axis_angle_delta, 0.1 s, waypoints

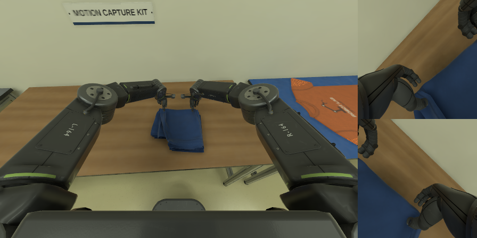R 663 -86 881, -23 0 -97, 97 -1 -23, 35, tips 13 15 104, 18 63 105, 3 63 105, -10 63 102, -23 65 92. L 665 93 881, -23 1 -97, -97 1 23, 35, tips 13 -15 104, 20 -63 105, 5 -63 105, -8 -34 55, -18 -32 50. Base. Head 0 52. Camera 131 0 1442, 62 0 -79, 0 -100 0

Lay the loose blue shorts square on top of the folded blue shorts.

right position: 0.0 0.1 1.2; rotation: 0.01 -1.00 0.00 2.9; gripper: 3.5; thumb: 0.0 0.0 0.0; index: 0.0 0.0 0.0; middle: 0.0 0.0 0.0; ring: 0.0 0.0 0.0; little: 0.0 0.0 0.0
left position: 0.0 0.0 1.1; rotation: 0.01 -1.00 -0.02 2.9; gripper: 3.6; thumb: 0.0 0.0 0.0; index: 0.0 0.0 0.0; middle: 0.0 -0.1 0.0; ring: 0.0 0.0 0.0; little: 0.1 0.0 -0.1
base: 0.0 0.0 0.0
head: -0.8 -0.2
